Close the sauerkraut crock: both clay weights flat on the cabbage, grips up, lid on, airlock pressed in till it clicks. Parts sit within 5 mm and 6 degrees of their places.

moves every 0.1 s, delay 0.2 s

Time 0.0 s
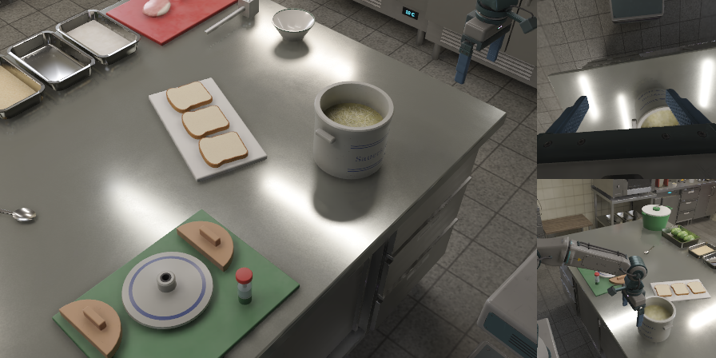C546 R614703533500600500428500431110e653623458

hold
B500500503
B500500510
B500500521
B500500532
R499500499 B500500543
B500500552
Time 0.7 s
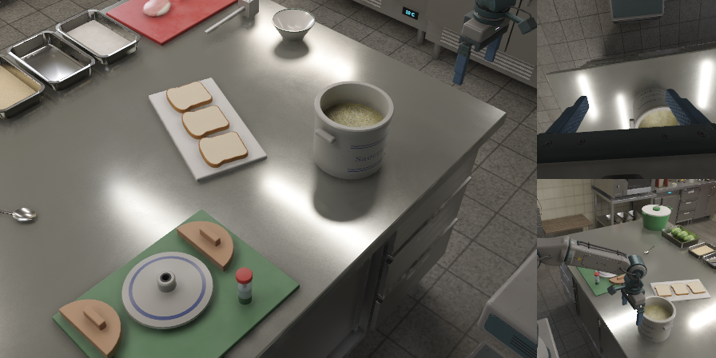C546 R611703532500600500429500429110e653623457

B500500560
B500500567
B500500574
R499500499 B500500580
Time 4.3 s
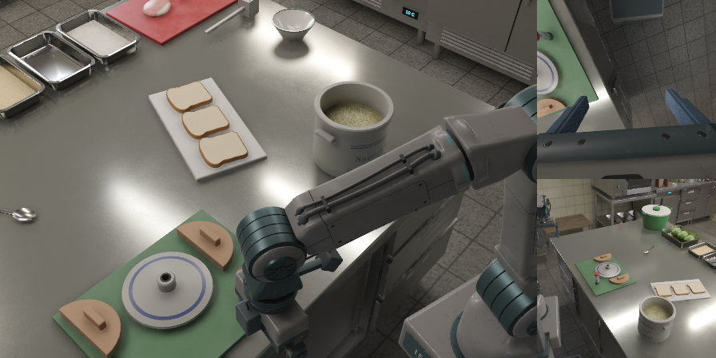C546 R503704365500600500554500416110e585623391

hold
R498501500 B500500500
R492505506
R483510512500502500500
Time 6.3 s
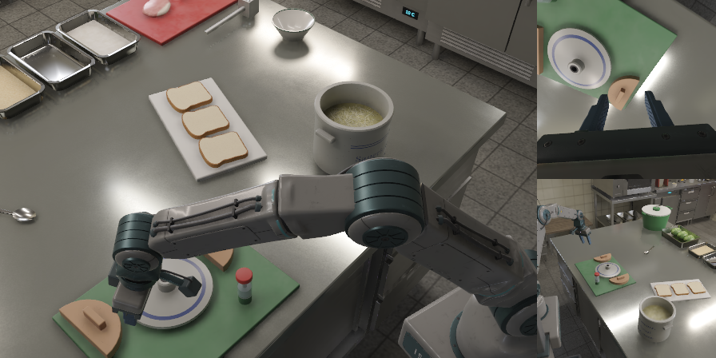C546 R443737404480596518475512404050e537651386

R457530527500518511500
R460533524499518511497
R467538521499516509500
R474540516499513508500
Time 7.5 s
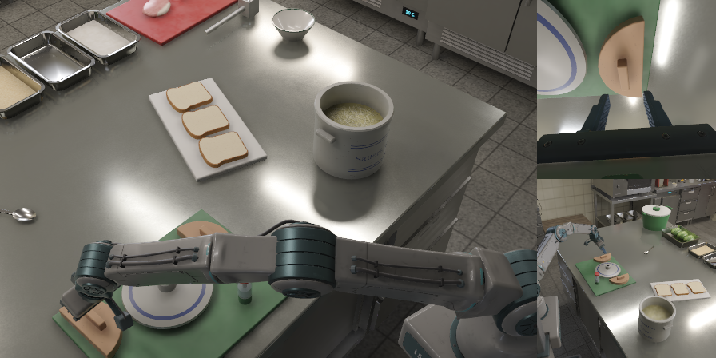C546 R414766423468591527435499424047e515686392

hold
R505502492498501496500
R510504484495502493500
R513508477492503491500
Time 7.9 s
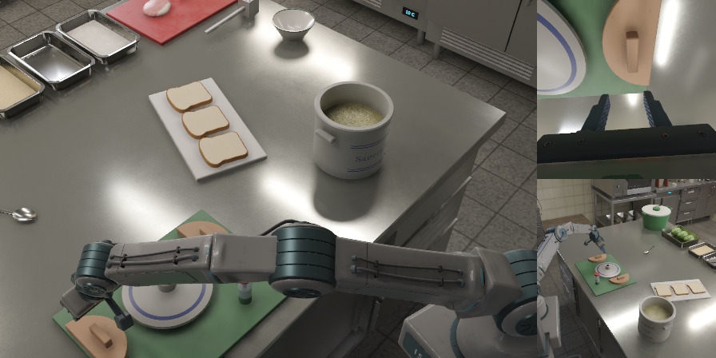C546 R414766422468591527435499424047e515686392

R513513478492503491500
R509520485494502493500
R504525494
R501523500
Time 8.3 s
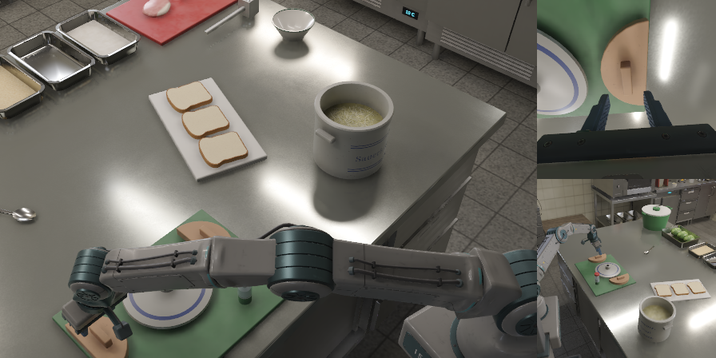C546 R418769415478596520432500426047e514688392

R501518501
R500509500
hold
hold
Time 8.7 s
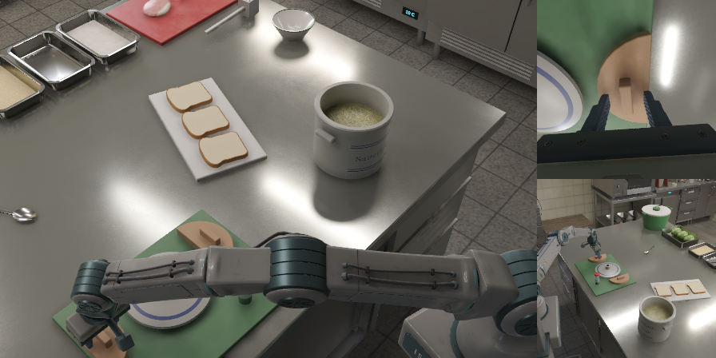C546 R419778414481597518432500427047e513694392

R500499500500500500460
R500499500500500500460
R500500500500500500467
hold
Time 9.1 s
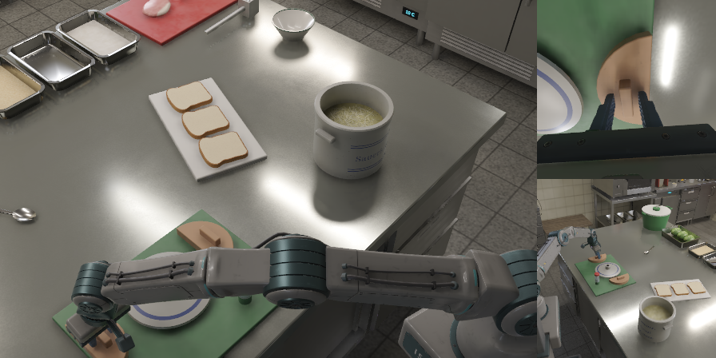C546 R419778413481597518432500427018e513694392

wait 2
R501491500
R502481502
R508467509500502501500
R519459518500505501500
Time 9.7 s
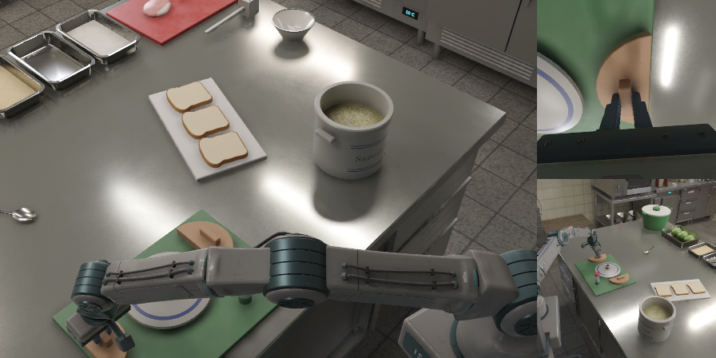C546 R419777414482597518432500427016e513694392

R530461529500510500500
R538470536500513500500
R542479541500514500500
R543482541500514500500
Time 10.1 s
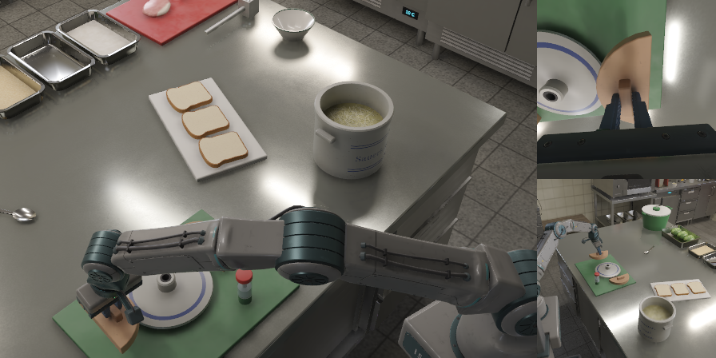C546 R428763422483597519425500433016e517679393

R544483542500514499500
R543484541500514499500
R544485542500515500500
R544484541501515500500
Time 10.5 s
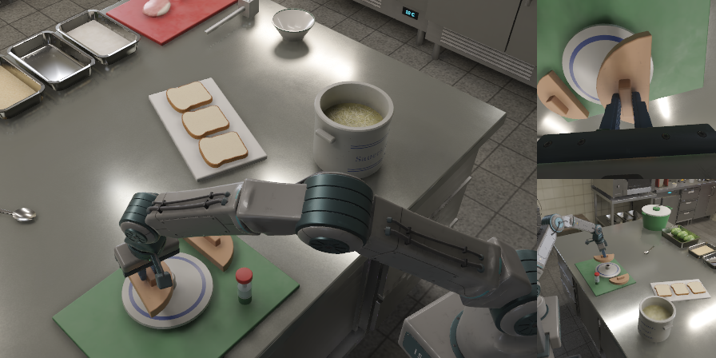C546 R444757439487597522414500449016e525664396

R544484542501514500500
R543484541500514500500
R543484541500514500500
R544484541500514499500
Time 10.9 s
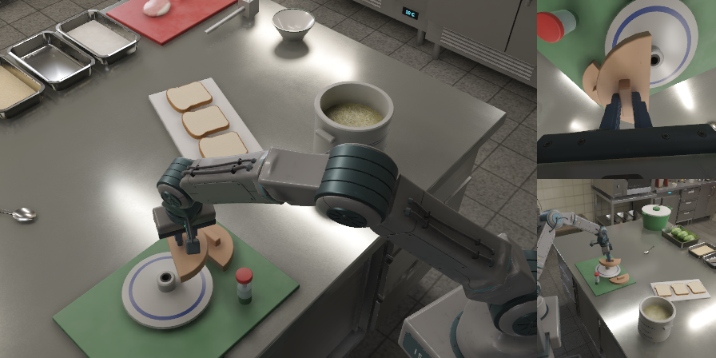C546 R462751455491597525406500467016e532655399

R543484540500514499500
R544484541500515500500
R543484542500514500500
R544484541500514500500
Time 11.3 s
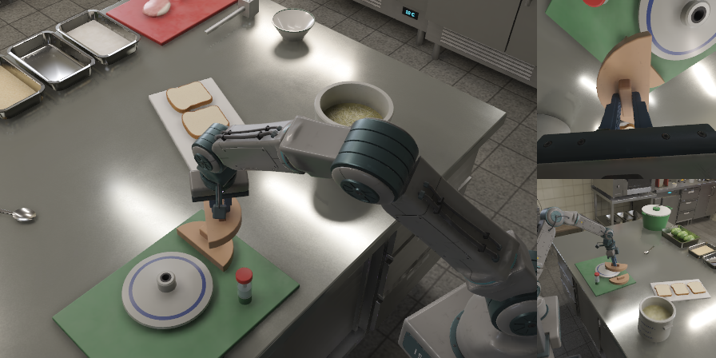C546 R479746472497597525401500486016e538649405

R543484541501514500500
R543485540501514500500
R543484541500514500500
R544484541500515500500
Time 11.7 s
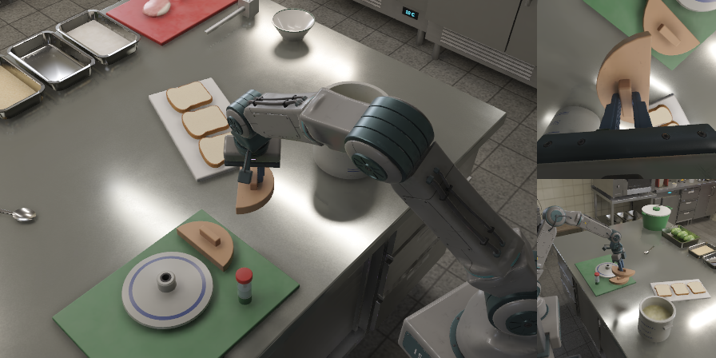C546 R496740489501597526400500506016e543645411

R543484541500515500500
R543484540501514500500
R543484540500514500500
R544484541500514500500
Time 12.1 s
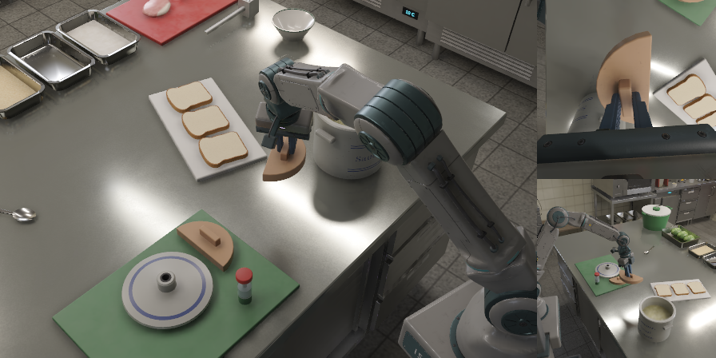C546 R513734505507597524403500526016e547643419

R544485541500514499500
R543485540501514499500
R543485540501514500500
R543485540501514500500
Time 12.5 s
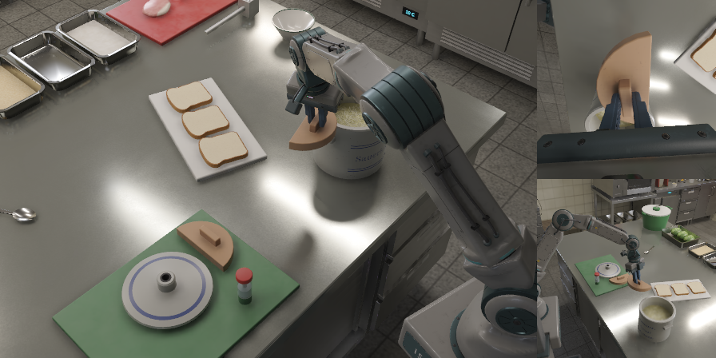C546 R531729522512597522410501544016e550644428

R544488541500514500500
R543493541500514500500
R540505537501512500500
R534516532501511500500
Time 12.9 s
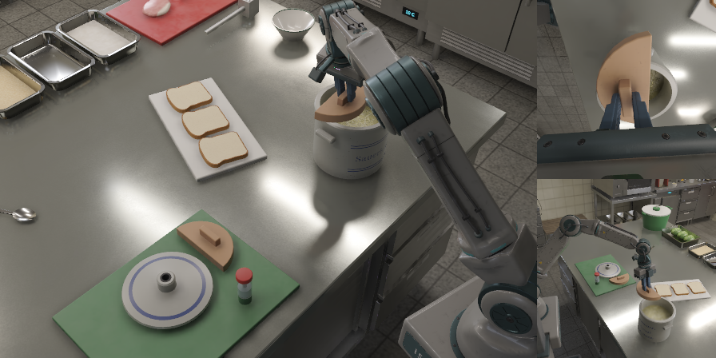C546 R548724538516597520421501561016e553648440

R521522519
R509520509500503500500
R502512501
hold
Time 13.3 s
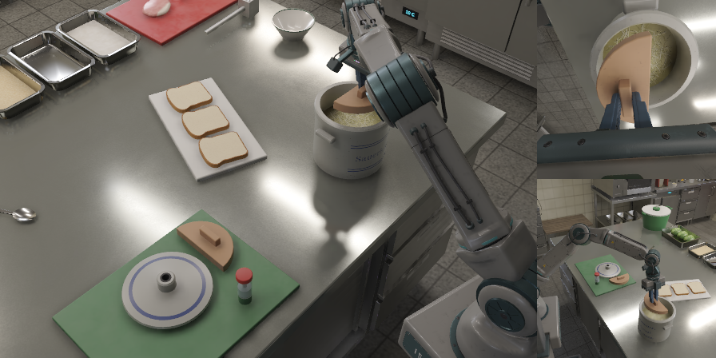C546 R559731550518597518429500570016e555656453

R500499499
hold
hold
hold
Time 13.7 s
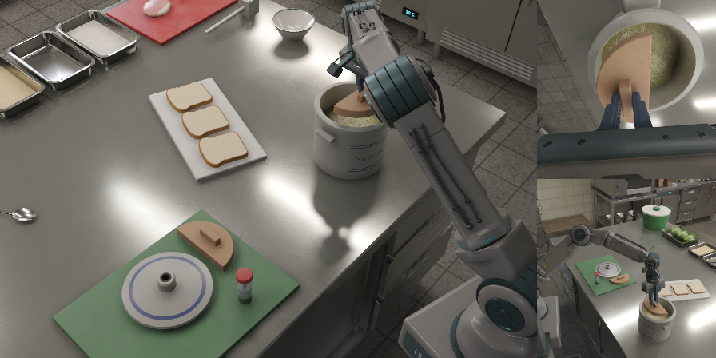C546 R560733550518597518429500571016e555657454

R502509498
R504520497500501500500
R503531497
R501533498
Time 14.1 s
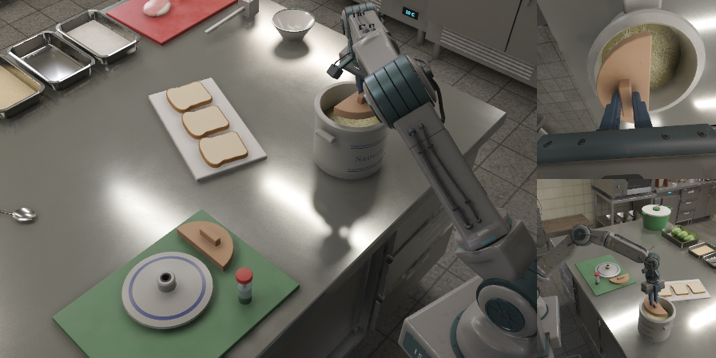C546 R560736549518597518429500571016e555657454

R500532499
R500527499
R500518500
R500511499500500500517
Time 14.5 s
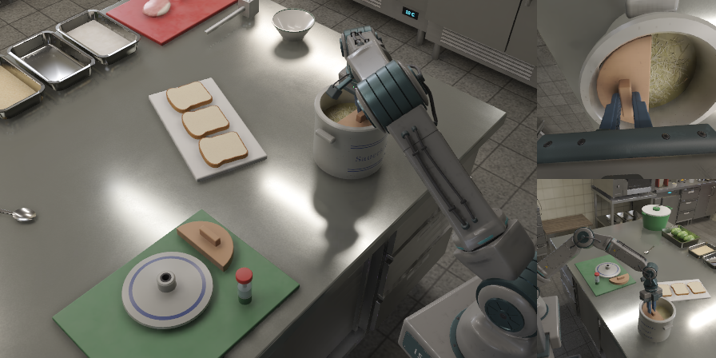C546 R560749549519597518430500571016e553661456

R500504499
hold
hold
R500500500
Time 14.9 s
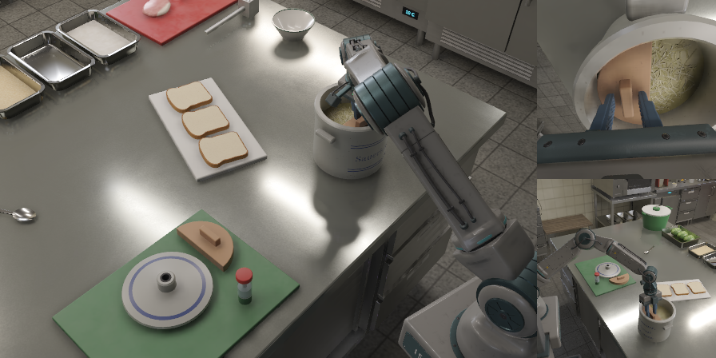C546 R560753549518597518430500571033e552663457

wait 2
R500488500
R499475498
R491462493500497499500
R481461486499494499500
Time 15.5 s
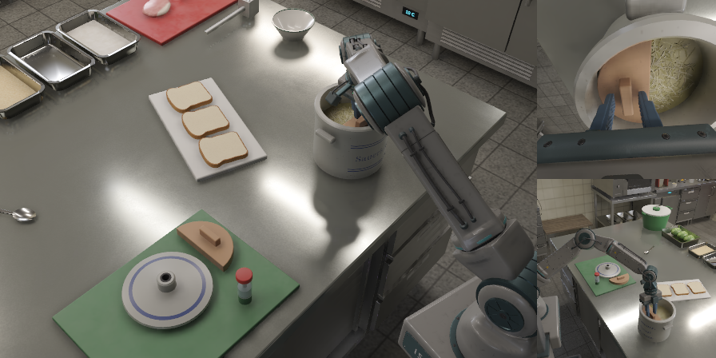C546 R560750549519597518430501571033e552663457

R469471477498488498500
R462486471497483498500
R458498468496480497500
R457502468496479497500
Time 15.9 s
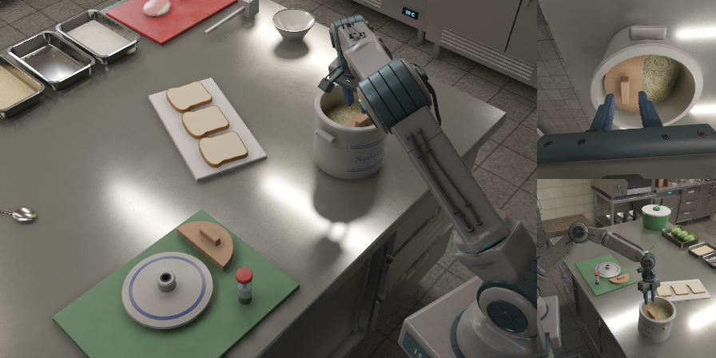C546 R552738542518597518422503563033e552656450

R457504467495479498500
R457504467495479498505
R458504467495480498500
R458505468495480499506
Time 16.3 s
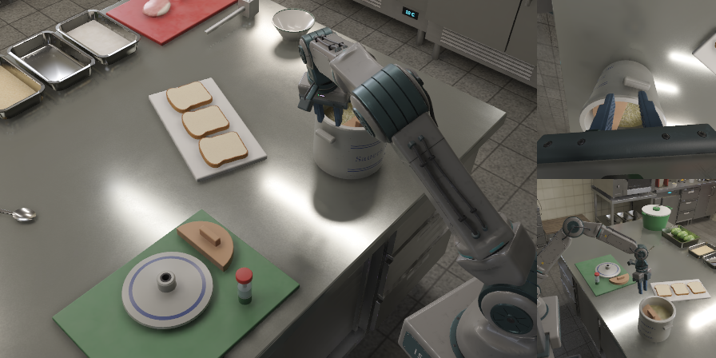C546 R537738531517597518409508541033e548652440

R457504468495480499500
R458504468495480499500
R457505467494480499500
R457505466494480500506
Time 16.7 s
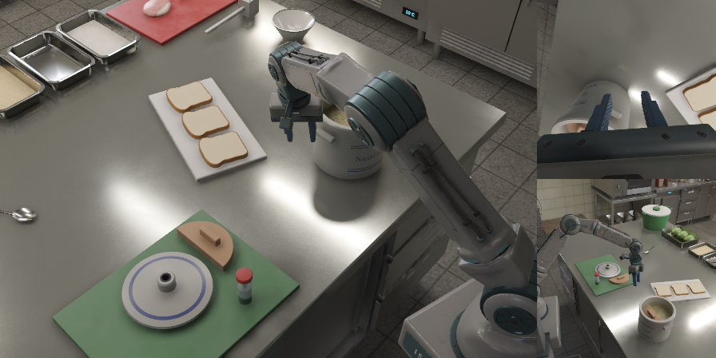C546 R518740516514598516401512510041e546651434

R458505467494480500500
R457504467494480500500
R458506467493480500500
R458507467493480501500
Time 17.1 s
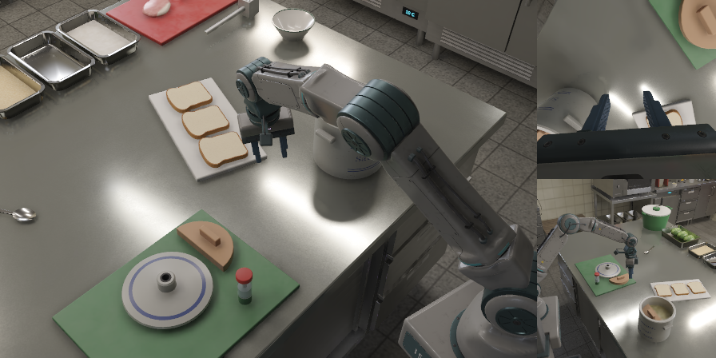C546 R501742502511599511403513481047e542651430

R459510467493480501500
R459514468493480501500
R461521469492480501500
R465528472492481501500
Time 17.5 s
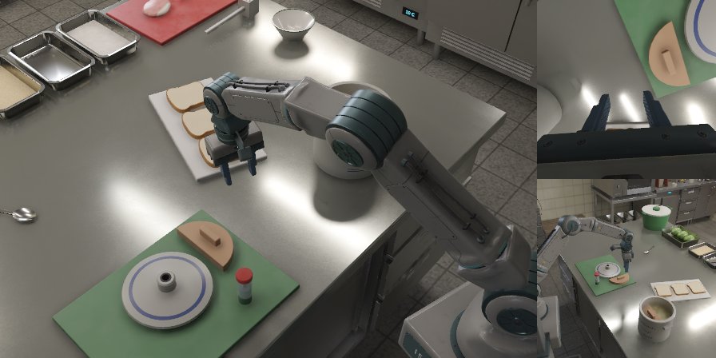C546 R484745489508600505412509454047e538655428

R472536477492482502500
R479540483493484502500
R489537491496490501500
R495527496498495501500
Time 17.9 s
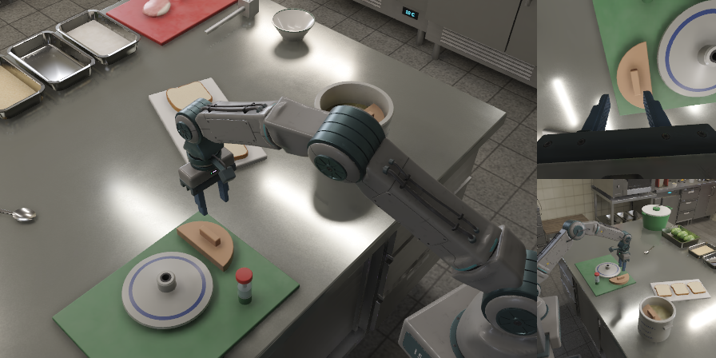C546 R471757478507600496427502432047e532664430

R499514498
hold
R501500500
hold
